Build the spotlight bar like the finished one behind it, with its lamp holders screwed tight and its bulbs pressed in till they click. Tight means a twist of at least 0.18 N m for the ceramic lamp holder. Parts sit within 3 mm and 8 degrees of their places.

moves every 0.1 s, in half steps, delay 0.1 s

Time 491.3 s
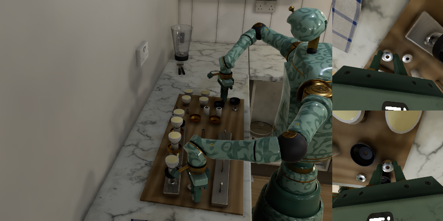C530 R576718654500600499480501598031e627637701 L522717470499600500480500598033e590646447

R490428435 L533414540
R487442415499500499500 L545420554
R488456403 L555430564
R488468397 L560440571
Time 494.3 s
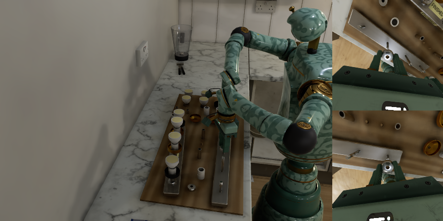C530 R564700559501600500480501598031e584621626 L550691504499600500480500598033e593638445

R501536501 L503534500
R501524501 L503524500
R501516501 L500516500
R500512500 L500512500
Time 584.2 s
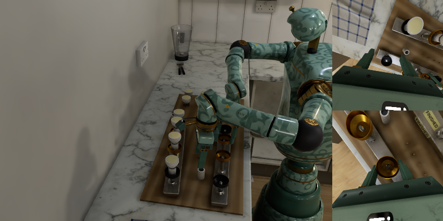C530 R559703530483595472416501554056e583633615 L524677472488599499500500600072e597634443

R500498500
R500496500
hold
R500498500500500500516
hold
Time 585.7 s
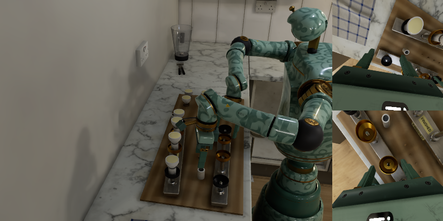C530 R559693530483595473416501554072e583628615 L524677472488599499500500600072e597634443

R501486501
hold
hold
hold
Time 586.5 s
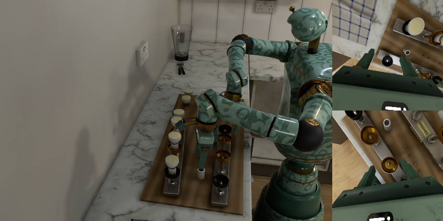C530 R558690527483595472416501554072e583626614 L524677470488599499500501600072e596634441

B500533500
B500530500
B500521500
B500509500
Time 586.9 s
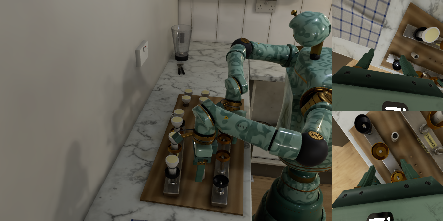C530 R555690513483595473416501554072e581626600 L521677455489599500500500600072e593634428

hold
hold
hold
hold
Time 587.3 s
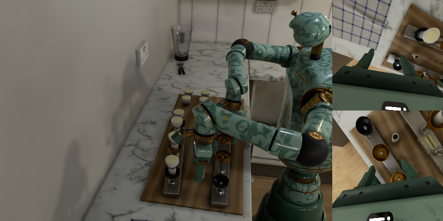C530 R555690513483595472416501554072e580626598 L521677455488599499500501600072e593634426

hold
hold
hold
hold
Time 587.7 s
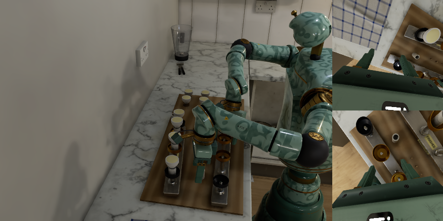C530 R555690512483595473416501554072e580626598 L521677455488599499500501600072e593634426

hold
R499500524501502499473 L506508522500500500473
R498502551503504497500 L511516549500500497500
R497504575504508498500 L513522570
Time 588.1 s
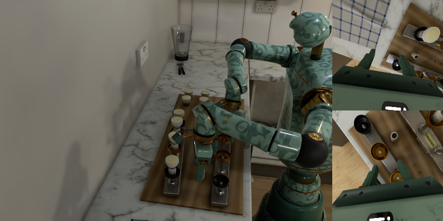C530 R555690516484595474416501555044e580626600 L521678458489599500500500600052e593634426

R496506588506510497500 L515526583501500496500
R498506595507510496500 L519530590500500494500
R497506599508510494500 L521534594500500494500
R495506603507510493500 L518538594501500496500
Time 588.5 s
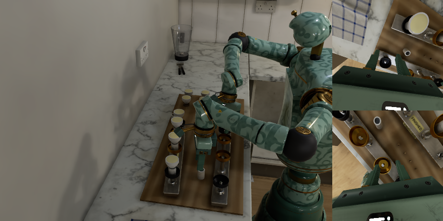C530 R554691535484596479420500560045e580623615 L525685477492600499500501600045e587632430

R495506603506510494500 L518544592501500496500
R495506603507510496500 L516554585501500496500e456496541
R497506602508508494500 L516562573501500496500
R497508602507510493500 L512562551501500496500
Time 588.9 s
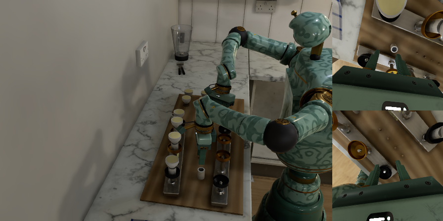C530 R552693558487598484425501566045e582622632 L528696496496600499499501600045e577631439

R497508602507510493500 L506558528503500497500
R497506602508510494500 L502542513
R498506603508510494500 L502526504
R497504602507510493500 L501514501
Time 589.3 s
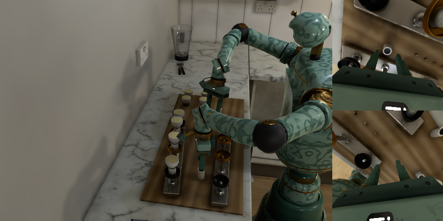C530 R551695580490599490430501572045e588623648 L529708502498600500499500600045e571635444

R497506602507510493500
R497510602506510494500e538500550
R497516599506510494500e536504546 L501500499
R498524595507510493500e529516539 L501500499
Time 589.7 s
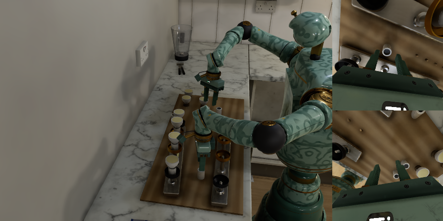C530 R550696603494600494436501577045e597624661 L529709502498600501500499600045e571636444

R498536589507510493500
R499544568506508494500
R501544542504506496500
R500534520503506497500
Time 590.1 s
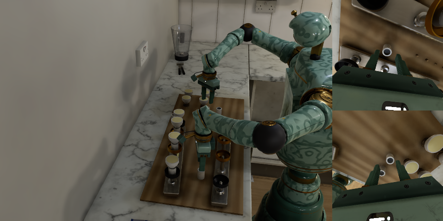C530 R549705620499600498441501581045e602629668 L530709502498600501500499600045e571636444

R500524506
R500514500
R501506499
hold
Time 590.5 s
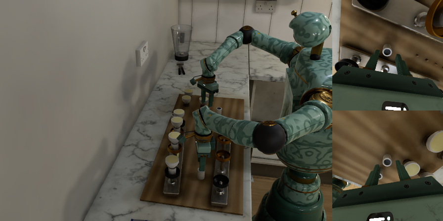C530 R549710622500600499443501582045e602632668 L530709502498600501500499600045e571636444

hold
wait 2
R500518500 L501516499500500497500
R500536500 L501534499
R499536499 L501534499
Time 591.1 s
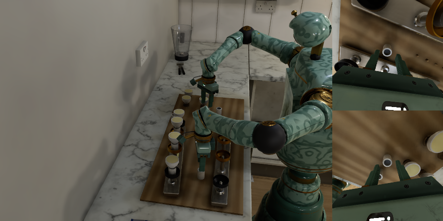C530 R549711621500600499443501582045e601633668 L530710502499600501499499600045e571637444

R499526499 L501526499
R501514499 L501516499
R503506500 L503506500
hold
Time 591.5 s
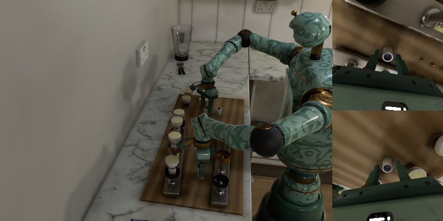C530 R549718621500600499443501582045e600637668 L530717502499600500500500600045e570640445

R500500500 L500500500
R500500500500502500460 L500500500500502500460
R500500500500502500460 L500500500500502500460
R501500499500500500460 L500500500500500500472
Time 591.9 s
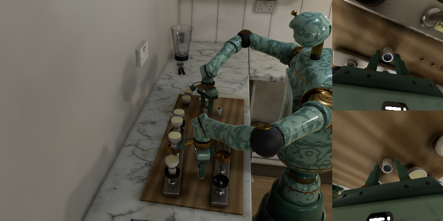C530 R549718621500600499443501582045e600637668 L530717502499600501500499600040e570640445

R501500499500498500490
R501500499500500500490
R500500500500500500490
hold
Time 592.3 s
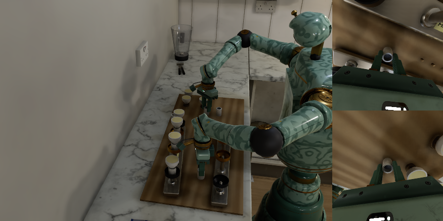C530 R549718621500600499443501582028e600637668 L530717502499600500500500600028e570640445

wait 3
R501476499500498500500 L503474500500496500500
R503452494500494500500 L503446500500492500500
R505432483500488500500 L507422501500486500500
R509424467500482500500 L514408503500480500500
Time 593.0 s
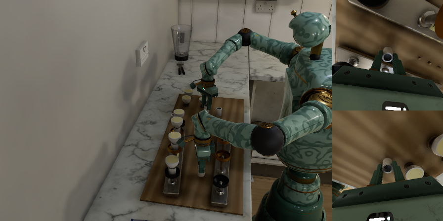C530 R549713621500600499441501581028e601634668 L530711502499600501497499600028e571637444

R513428446500480500500 L524402504500478500500
R517438430500478500500 L535402503500476500500
R519450419501478499500 L551406504500474497500
R521460412500478500500 L564414508500476497500
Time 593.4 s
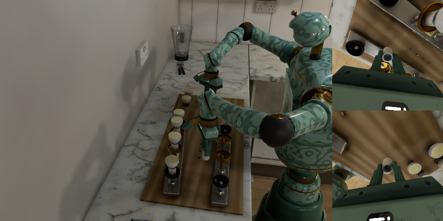C530 R552698610500600499430500571028e599626664 L535690503498600501480499598028e575627441

R521468409500480500500 L564434508500480497500
R520472406500480500500 L555458509500484497500
R520476406499478499500 L538488506499488499500
R520476406499478499500 L523510502500492500500
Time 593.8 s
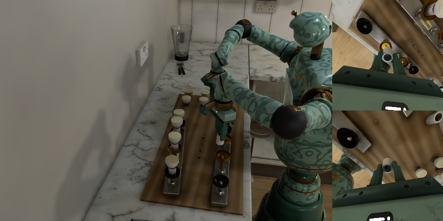C530 R557691590500600500419500559028e592619652 L548676504499600501465499594028e581620439

R519476408500478500500 L510512501501496499500
R521478409499480501500 L503508500501498499500
R519486422497482500500 L501504499500498500500
R514492439499486499500 L503502500
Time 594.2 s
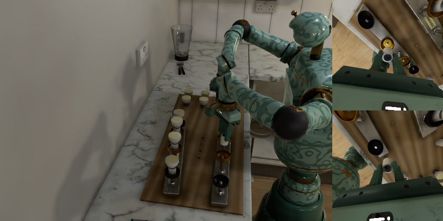C530 R561686569500600500411500545028e586616637 L551678505500600501461499592028e581620438

R510500457500490500500
R506508473499494501500
R504508487499496501500
R501506499
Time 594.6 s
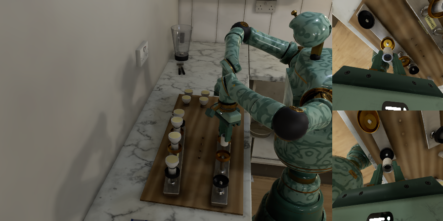C530 R564686559501600500407501537028e584616628 L551678504500600501461499592028e581620438

R501504501500498500500
hold
hold
R501524501 L500524500
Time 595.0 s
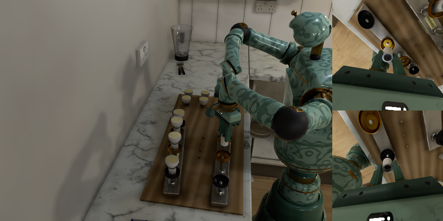C530 R564687559500600500407500536028e583617628 L551678505500600501461499592028e581620438

R501548501 L497548500
R500554500e490526496 L497554500
R500548500 L500548500
R503536500 L501534499500500503500
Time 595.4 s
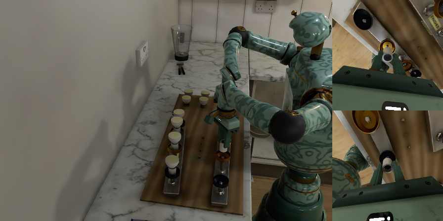C530 R564695559501600500407501536028e582621627 L550687505500600501461499592028e580624438

R503524500 L503524500
R499520501 L503520500
R500520500 L500518500
R500512500 L500512500
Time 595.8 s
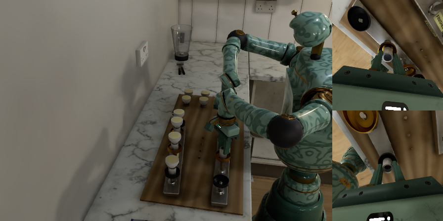C530 R564702559500600500407500536028e580625627 L550694504499600501461499592028e579627438

hold
hold
R499500501500500500500 L500500500
hold
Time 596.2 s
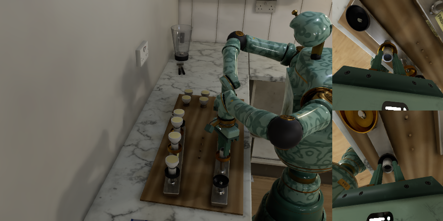C530 R564703559500600500407500536028e580626627 L551695504499600501461499592028e579628438

hold
hold
R500500500
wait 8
R500500500500546500507 L500500500500544500507
R500500500499590499500 L499500499500588500500
R500500500499604499500 L499502499500602500500
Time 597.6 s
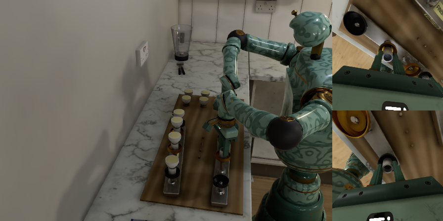C530 R564703559500600500418500557028e580624626 L551695504499600501484499599028e579628437

R500500500500604500500 L499502499500604500500
R501500499500604500500 L499502499500604500500
R501500499499604499500 L499502499500604500500
R503500497499604499500 L499502499501604501500
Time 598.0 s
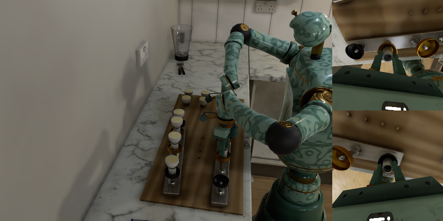C530 R564703559500600500484500599028e583616622 L551695505500600501559500581028e578632437

R501500496499604499500e518456464 L499502499501604501500
R501500496499604499500e513468471 L499502499500604503500
R501500496500590500512e507486484 L499502499500604503500
R501498496500516500500 L497500497500604500500
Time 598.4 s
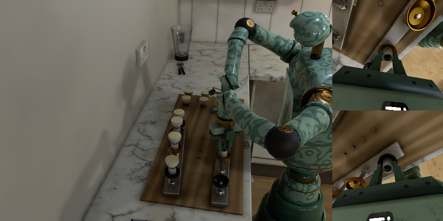C530 R564704559501600500559500581029e586608616 L551695505499600501599501514028e578636436

R501498499500436500500 L497500497500604500500
R500498500500402500500 L497500497499604501500
R499500501500396500500 L497500497500604503500
R499500501500396500500 L497500497500604503500e500510500
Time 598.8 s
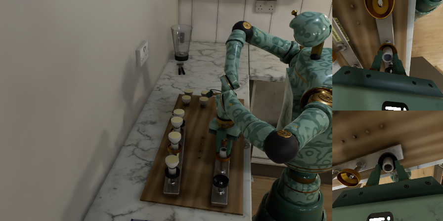C530 R564703559501600499518500598040e584612619 L551695505500600501579501439028e578639436

R500500500500396500500 L497500497500604503500
R500500500501396501500 L497500497500604503500
R500500500501398501500 L496500499499604501500
R500500500500398500500 L496500499499604501500
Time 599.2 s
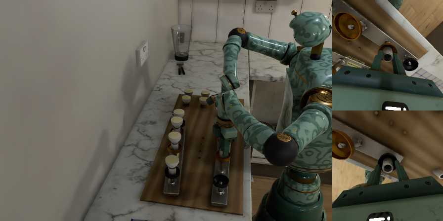C530 R564703559500600500442501581040e581622625 L551695505499600501511501401028e578642436

R499502501500396500500 L497500497501604501500
R499502501500396500500 L497500497501604501500
R500500500501396501500 L497500497500604503500e500508503
R499500499501396501500 L499500499500604503500
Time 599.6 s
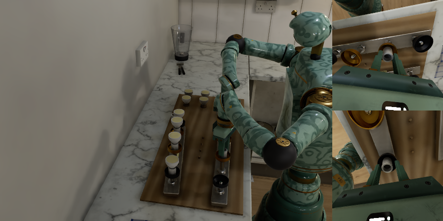C530 R564703559501600499401501515040e580631629 L551695505500600501437500423028e578645436

R500502500501398499500 L496500499500588500512
R500502500501398499500 L496500499500514500500
R500500500501396501500 L500500500500436500500
R503500500501396501500 L503498500499402501500
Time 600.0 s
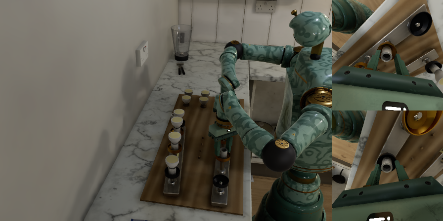C530 R563703559501600500420501440040e579639630 L550695504499600501415500447040e577647436

R503500500500396500500 L503496500499396501500
R500500500500396500500 L501498501500396500500
R500500500500396500500 L500500500500396500500
R501500501500398500500 L500500500500396500500
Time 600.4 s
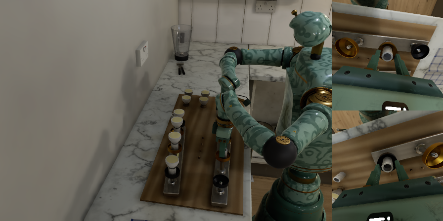C530 R564703559500600499488499401040e579647631 L550695504499600501479500402040e578644436

R501500501500398500500e503542497 L501498501500396500500
R501500501500396500500 L501498501500396500500
R500500500500410500485 L501500499500396500500
R501500499501484501500 L501500499500396500500e501478501
